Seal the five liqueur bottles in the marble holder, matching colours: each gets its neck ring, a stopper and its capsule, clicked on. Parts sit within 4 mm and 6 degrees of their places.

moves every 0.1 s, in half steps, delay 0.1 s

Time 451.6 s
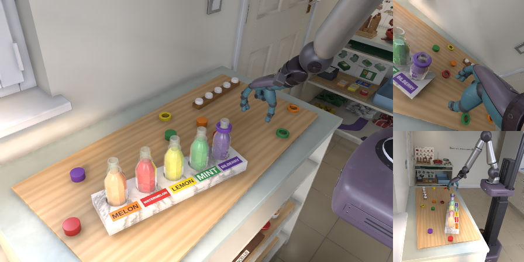C537 R557624444500600500433500574063t515508624i524586625m507586625r490541565l478539559e588491395

R599552566502546499500
R599556566500546500500
R597560565500546500500
R593566562500544500500e460566576
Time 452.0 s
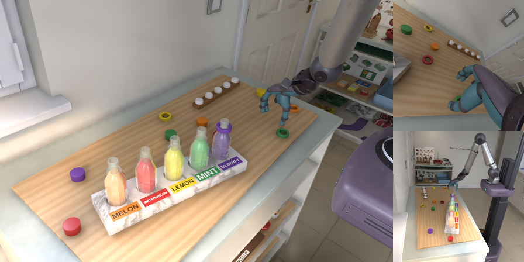C537 R574634456500600500456500590063t515508624i524586625m507586625r490540566l479539560e583499406

R577570551502536499500e458572572
R560568537502528499500e462572567
R538558522502518499500e471562553
R522544511e477548536
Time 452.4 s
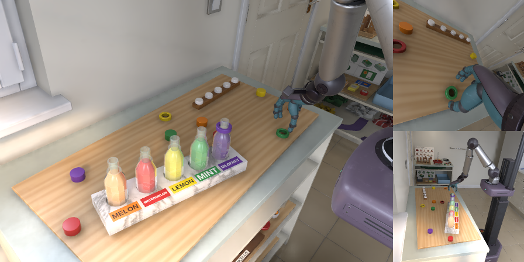C537 R585646463500600500473500596063t515508624i524586625m507586625r490540566l479539560e577510418

R508528502
hold
hold
hold
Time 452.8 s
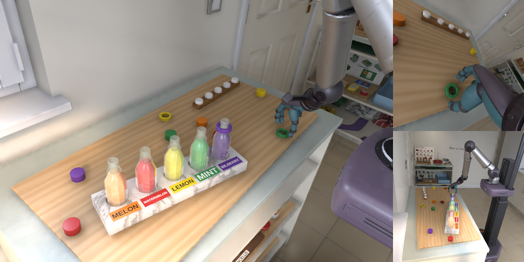C537 R586649464500600500474500597063t515508624i524586625m507586625r490540566l479539560e575514421

hold
hold
hold
R499498498
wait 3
R502506499t500505500i500495500m500495500
R502514499
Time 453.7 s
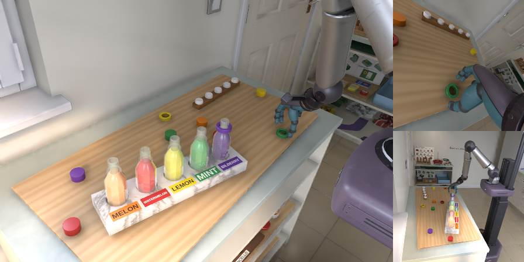C537 R585649464500600500474500597063t515508624i524586625m507586625r490540566l479539560e575514420

R502522499t500505500i500495500m500495500
R502524499t500504500i500495500m500495500
R502520499t500504500i500495500m500495500
R502516499t500504500i500495500m500495500
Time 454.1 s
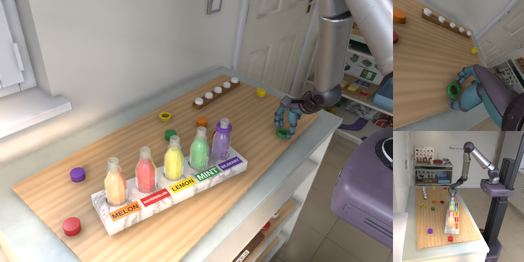C537 R586653464500600500474500597050t515514624i524579625m506579625r490540566l479539560e573518423

Rt500504500i500495500m500495500
Rt500504500i500495500m500495500
Rt500504500i500495500m500495500
Rt499500500i500495500m500495500
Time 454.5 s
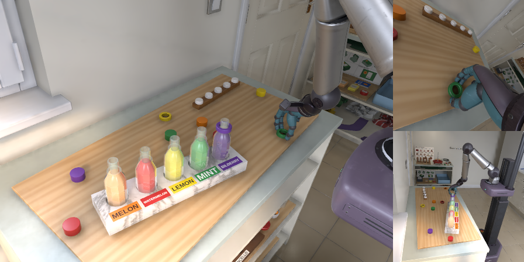C537 R586654464500600500474500597040t515518624i524573626m506573625r490540566l479539560e572520424

Rt500503500i499498500m500499500
Rt501511498i499496499m500497498r500500498l500500498
Rt502519496i499494498m500494497r500500497
Rt502519496i499492498m500493497l501500497
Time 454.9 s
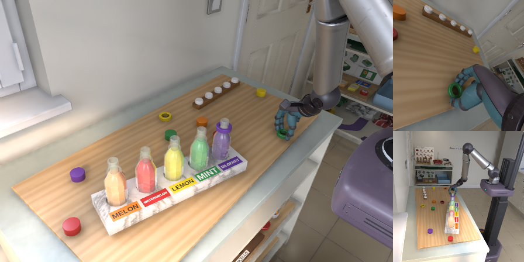C537 R586654464500600500474500597038t515519624i524571626m506571625r490540565l479539559e572520424

Rt501519496i499490498m499491498r500500497
Rt501518497r500500497l501501498
R498486497l500500498
R496466493r500500497l500500498
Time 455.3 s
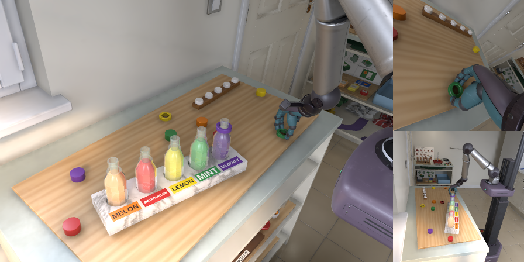C537 R586654464500600500474500597036t515520624i524571625m506571625r490540561l479540556e572519423

R482442485500494500500
R462422469500488500500t501518496r500501497l500501498
R439414454500482500500
R422416443500478500500
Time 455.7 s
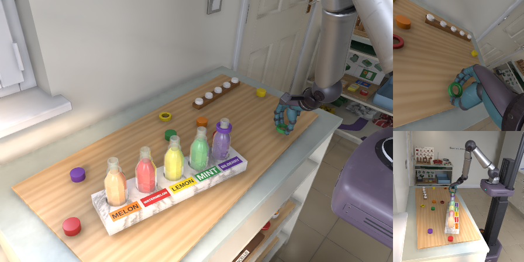C537 R581644461500600500470500595036t515520624i524571625m505571625r490541558l479540553e575507413

R412420435500474500500r499501498l500501498
R409426432500474500500
R408428430498472501500
R405430430498472501500r500502499
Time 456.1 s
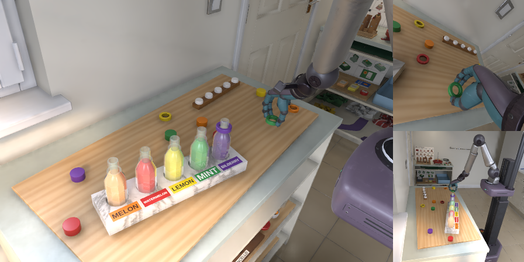C537 R566631450500600501457499590036t515520624i524571625m505571625r490542556l478541551e579495395

R405432430498472501500
R405434430500472500500
R403436431500472500500
R402438429500472500500
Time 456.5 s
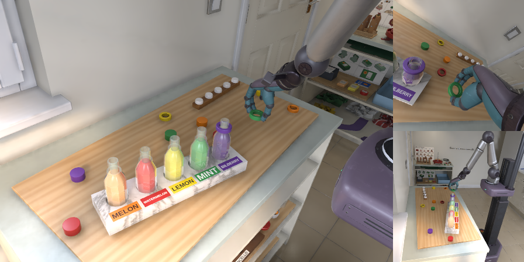C537 R549619438500600500442500582036t515520624i524571625m505571625r490543556l478541551e585488380

R401444427498472501500
R398450425498472501500
R398460425498472501500
R395470424500472500500
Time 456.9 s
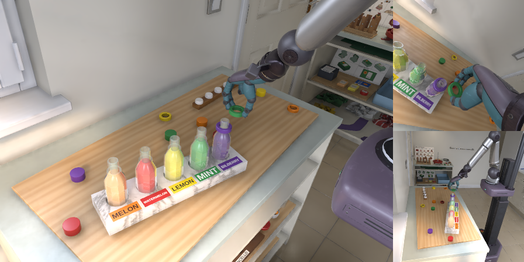C537 R531610426500600500429500571036t515520624i524571625m505571625r490543556l478541551e589486371

R403488431500474500500
R418508441500478500500
R441526457499484503500
R468534477499492503500
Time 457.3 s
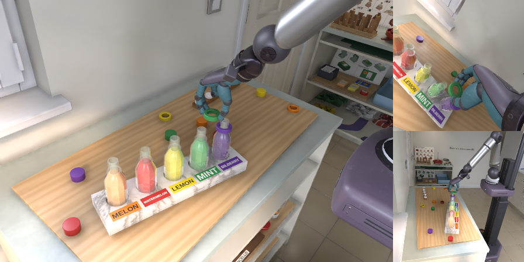C537 R515609414501600500420500560036t515520624i524571625m505571625r490543556l478541551e583488369

R490530490
hold
hold
hold
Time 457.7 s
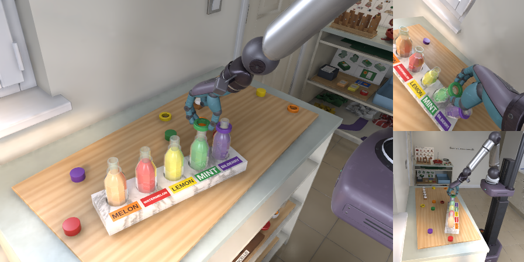C537 R512613412500600500418500558036t515520624i524571625m505571625r490543556l478541551e579490369

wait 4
R505498502
hold
hold
hold
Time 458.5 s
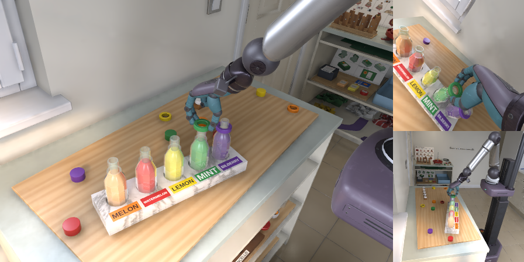C537 R512613412500600500418500558036t515520624i524571625m505571625r490543556l478541551e579490369

hold
R503502501
R501506502
R501510502
R503510501
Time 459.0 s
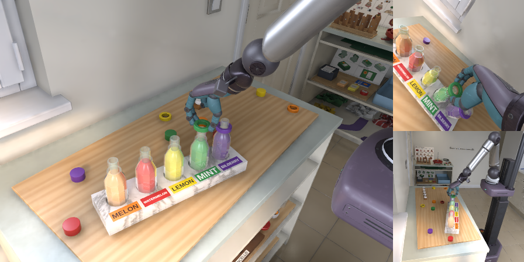C537 R512614413500600500418500558036t515520624i524571625m505571625r490543556l478541551e578491369

R503512501
R504512500
R504514500
R504514500
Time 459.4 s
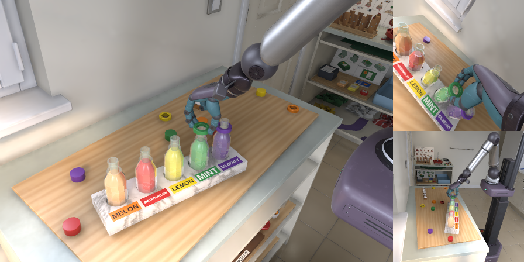C537 R512617413500600500418500558036t515520624i524571625m505571625r490543556l478541551e576492370

R503512501
R503512501
R503512501
R504514500
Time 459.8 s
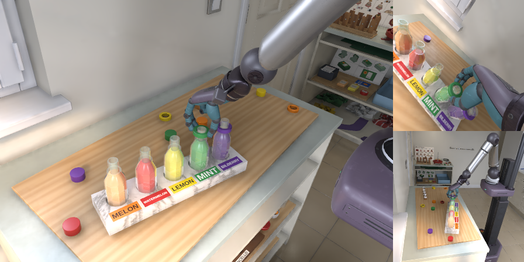C537 R512619413500600500418500558036t515520624i524571625m505571625r490543556l478541551e573493370

R503512501t500518496i498489498m501492498
R503512501
R503512501
R504510500
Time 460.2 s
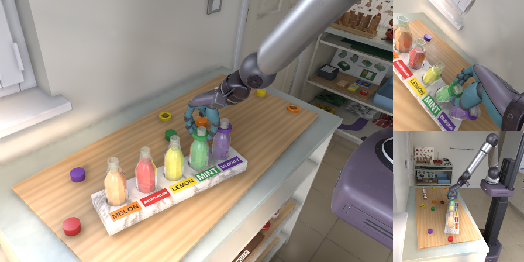C537 R512622413500600500418500558036t514520624i524571626m506571625r490543556l478541551e571494371

hold
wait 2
R503498501t501510499i499494499m500495499
R503496501t500501500i500499500m500499500
R503492501t500498500i500502500m500502500
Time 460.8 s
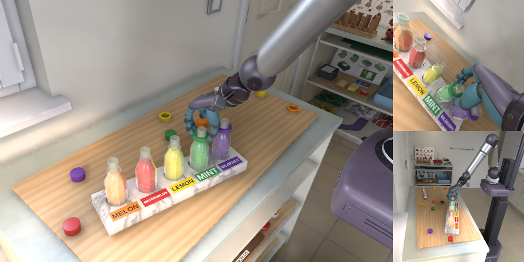C537 R512622413500600500418500558038t514519625i524571626m506571626r490543556l478541551e571494371

R503486501t500497500i500504500m500504500
R503468501t500492500i500511500m500510500r500499502l500499501
R506452503t501487499i499515499m500514499r500498504
R524446518500506500500t501491499i499511499m500510499r500496505l501498505
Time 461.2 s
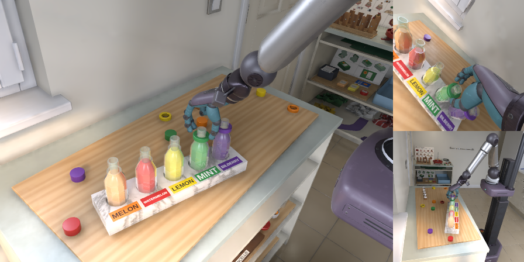C537 R512618413500600500418500558056t514511625i524582626m506581626r490542558l478541552e575492370

R545452539500512500500t501496500i500504500r500499506l501499504
R569472562500518500500m500501500r500500504
R586490578500524500500t500501500i500499500r500501503l500500502
R597508590500526500500t500501500r500500502
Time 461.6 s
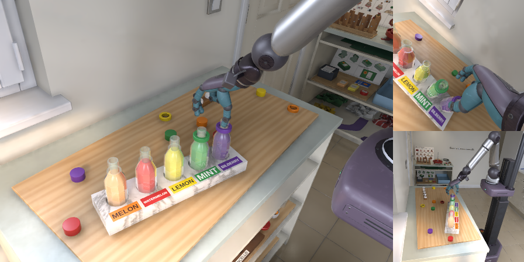C537 R522612422500600500424500565064t515507624i524586626m506586625r490541563l479540556e583488373

R600518595500528500500r500500502l500500502
R601526597500528500500r500500502
R600530595500530500500l500500502
R600532595500530500500e495514560
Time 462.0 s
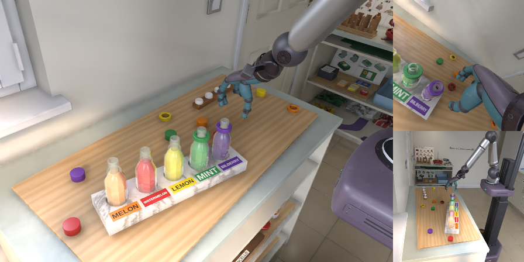C537 R539616438500600500436500577063t515508624i524586625m506586625r490541566l478539558e586489382

R598532596500530500500
R598532596500528500500l501500501
R598532596500528500500
R598532596502528499500
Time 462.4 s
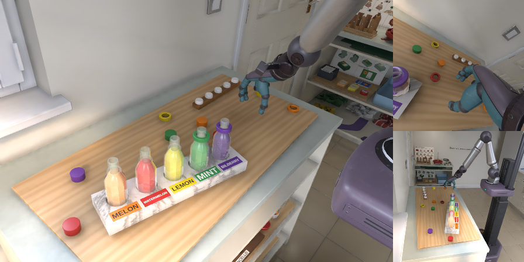C537 R555622454500600499450500587063t515508624i524586625m506586625r490541566l479539560e586492395

R598532596502530499500
R597532594500530500500
R597532594500530500500
R597532594500528500500
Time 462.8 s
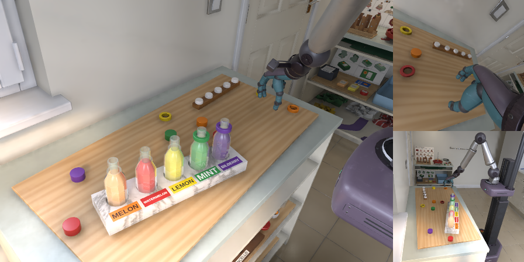C537 R570627469500600499464500593063t515508624i524586625m506586625r490541566l479539560e588496404

R598534596502528499500
R597534594502528499500
R597536594502528499500
R596540593500528500500
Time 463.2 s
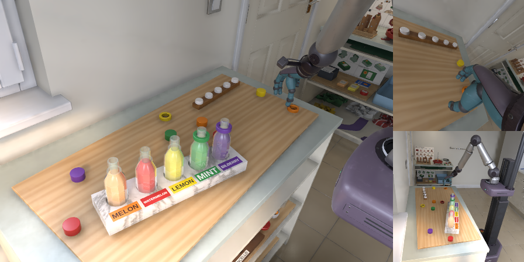C537 R588634488500600500483500598063t515508624i524586625m506586625r490541566l479539560e595504420

R591546588500528500500
R580554576502524499500
R561560560503520501500
R540556537
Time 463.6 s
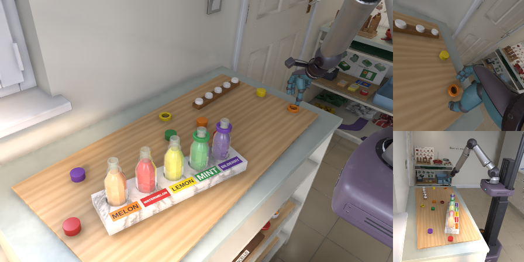C537 R602643502500600499497501600063t515508624i524586625m506586625r490541566l479539560e600514432

R520544519502506499500
R507526505
R502512499
hold
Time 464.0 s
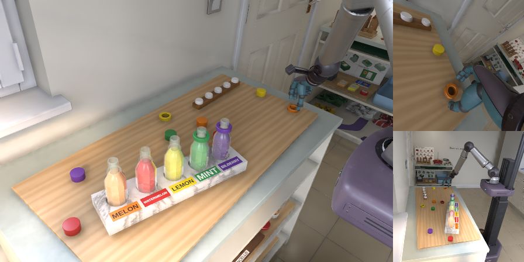C537 R605649504500600500500500600063t515508624i524586625m506586625r490541566l479539560e599520436

hold
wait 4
R498496497
hold
hold
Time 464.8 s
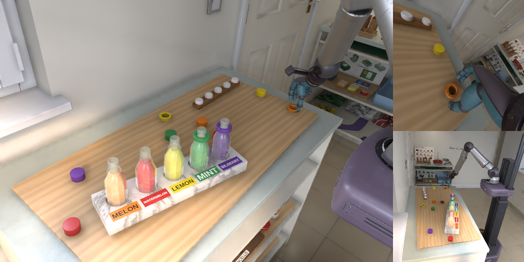C537 R605649504500600500500500600063t515508624i524586625m506586625r490541566l479539560e598520436

hold
hold
R502506499t500505500i500495500m500495500
R502514499
R502522499t500505500i500495500m500495500
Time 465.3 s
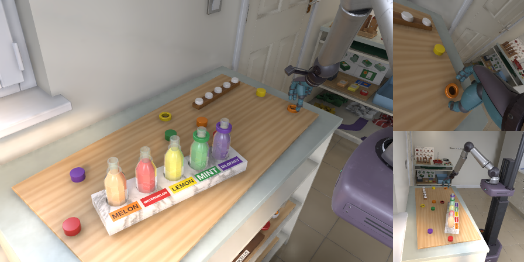C537 R605650504500600500500500600059t515510624i524583625m506584625r490541566l479539560e598520436

R501524497t500504500i500495500m500495500
R501520497t500504500i500495500m500495500
R501514497t500504500i500495500m500495500
Rt500504500i500495500m500495500
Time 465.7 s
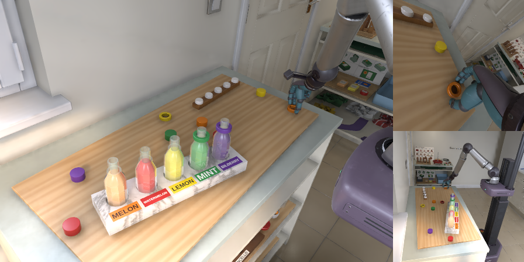C537 R605653504500600500500500600047t515515624i524577625m506578625r490541566l479539560e597523438

Rt500504500i500495500m500495500
Rt500504500i500495500m500495500
Rt500501500i500498500m500495500
Rt500499500i500501500m500495500
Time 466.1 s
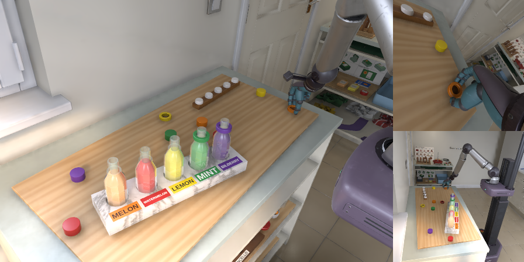C537 R605654504500600500500500600040t515518624i524572625m506572625r490541566l479539560e597524438

Rt501507499i500497499m500498499l500500499
Rt501515498i499494499m500497499r500500497l500500497
hold
Ri499494499m500496499r500500497
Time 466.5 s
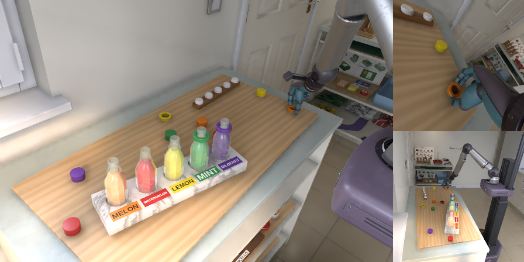C537 R605654504500600500500500600037t515520624i524572625m506571625r490541564l479539558e597524438

Rt501513497i499491498m500494498r500500497l501501498
R498488497m500493498l501501498
R494468494t501514497r500500497l501501498
R477446481500494500500r500500497l500500498
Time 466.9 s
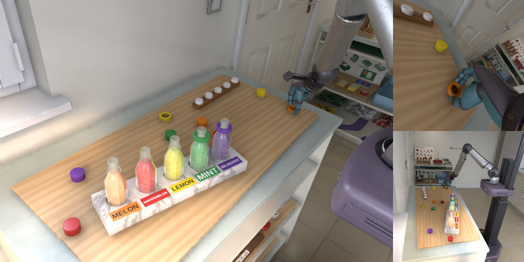C537 R605653504500600500500500600036t515520624i524572625m506570625r490541561l479540555e597522437

R453434462500488500500t501515497l500500498
R430434441498482501500r500501497l500500498e476436442
R411442428498478501500t501516497i499491499l500500498
R403450422500474500500l500501498
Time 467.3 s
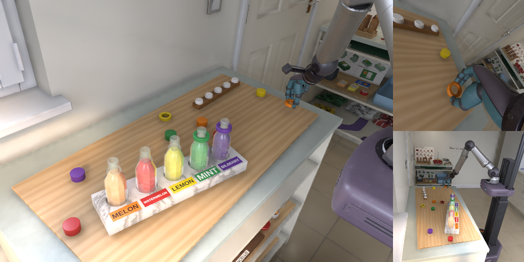C537 R596643497500600500493500600036t515520624i524572625m506570625r490541558l479540553e593512428

R398458417500474500500r499501498
R397462416500474500500t501517497i499490498m499493498l500501499
R397464416498474501500r499501499
R398464418498472501500
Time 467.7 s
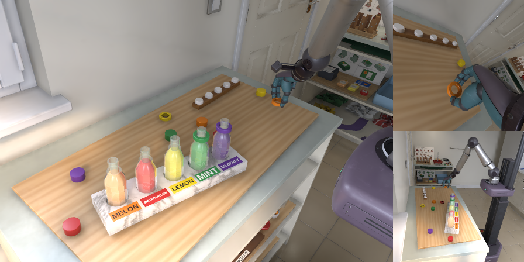C537 R578636484500600500477500597036t515520624i524572626m506570625r490542556l478542551e585504417

R398464418498472501500t502518496r500501500
R398466418500472500500i499489497
R397466416500474500500
R397466416500474500500
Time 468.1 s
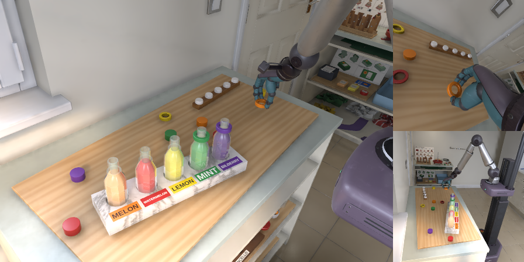C537 R560630470500600500462500592036t515520624i524571625m506570625r490543556l478542551e580499405

R397466416498474501500
R398466418498472501500
R398466418499472503500
R400466417500474500500
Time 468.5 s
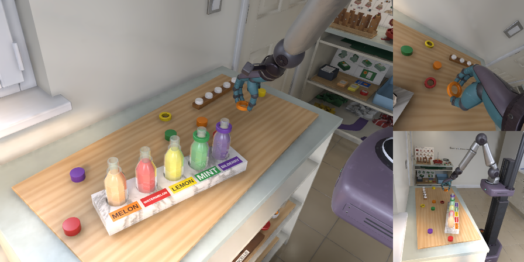C537 R542624456500600500448501585036t515520624i524571625m506570625r490543556l478542551e577495393

R397466416500474500500
R399466415500474500500
R401466414499472503500
R402466413499472503500
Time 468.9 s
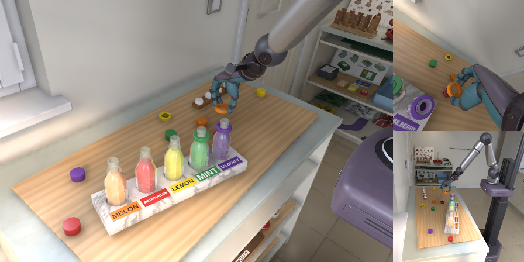C537 R524618441500600500435500576036t515520624i524571625m506570625r490543556l478542551e575493383

R404468412498474501500
R405470409500474500500
R407472405500474500500
R409474404500474500500
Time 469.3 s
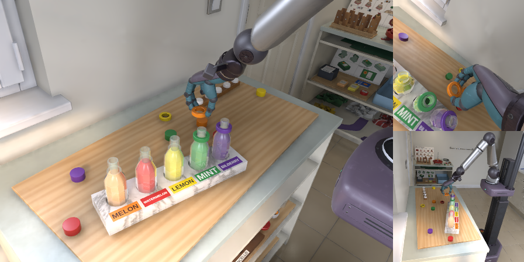C537 R507613426500600500424500564036t515520624i524571625m506570625r490543556l478542551e574493376

R411476403498474501500
R410476402499474503500
R412478401499474503500
R412480401501474502500
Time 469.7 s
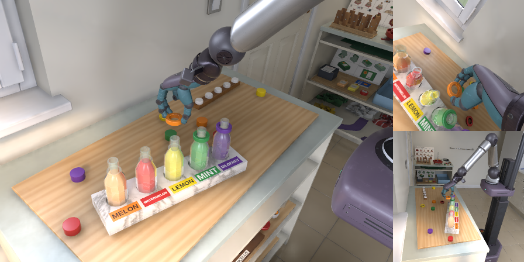C537 R491609409500600500414500552036t515520624i524571625m506570625r490543556l478542551e571494371

R412480401500474500500
R413484400500474500500e468520493
R413490400498474501500e464526497
R421502409498476501500
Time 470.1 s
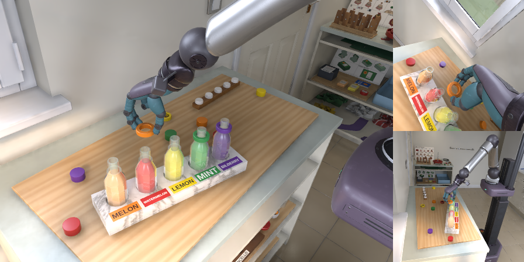C537 R475606392500600500407500538036t515520624i524571625m506570625r490543556l478542551e566497368

R433518423498480501500
R453532446500486500500
R474536471501492502500
R490530487
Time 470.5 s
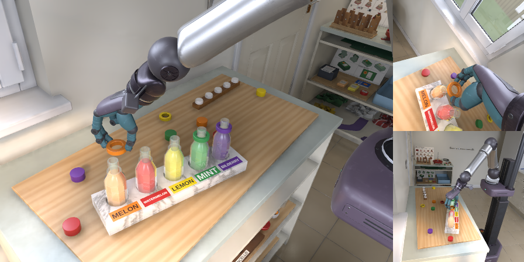C537 R463610380501600500404501527036t515520624i524571625m506570625r490543556l478542551e559503367

hold
hold
hold
hold
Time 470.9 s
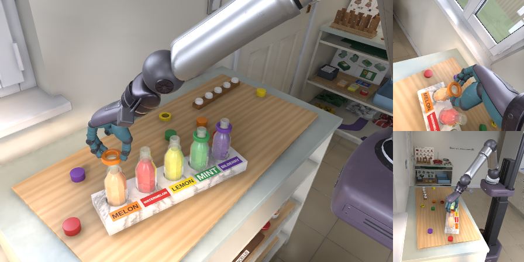C537 R463613379500600500404500526036t515520624i524571625m506570625r490543556l478542551e557504366

hold
hold
R506498503
hold
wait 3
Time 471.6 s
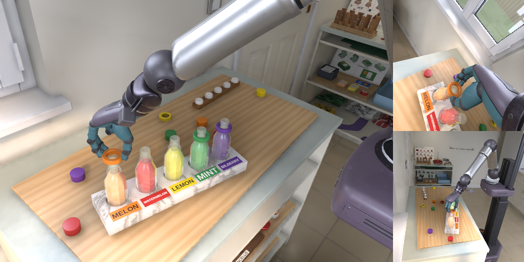C537 R463613379500600500404500526036t515520624i524571625m506570625r490543556l478542551e557504366

R503500501
R502504499
R500506500
R502510499
R503512501
R503512501
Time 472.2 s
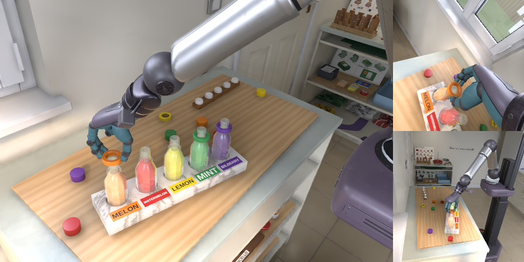C537 R463615379500600500404500526036t515520624i524571625m506570625r490543556l478542551e556505366

R503512501
R503512501
R504512500
R504512500
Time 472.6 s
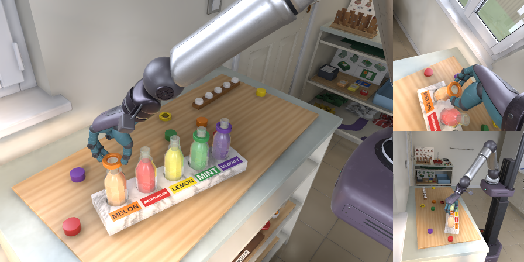C537 R463617379500600500404500526036t515520624i524571625m506570625r490543556l478542551e555506366

R503512498
R502514499
R502514499
R503512501
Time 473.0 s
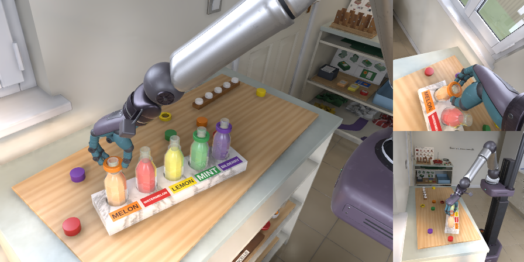C537 R463620379500600500404500526036t515520624i524571625m506570625r490543556l478542551e554507365

R503512501
R503510501
hold
hold
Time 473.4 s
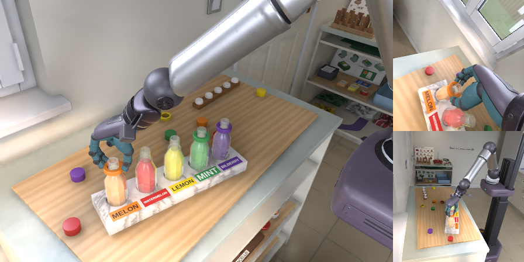C537 R463622379500600500404500526036t515520624i524571625m506570625r490543556l478542551e553508365

hold
R504498500t502516497i498490498m501494498
R504496500t501506499i499496499m500497499
R504492500t500499500i500501500m500501500
R503486501t500497500i500503500m499503500
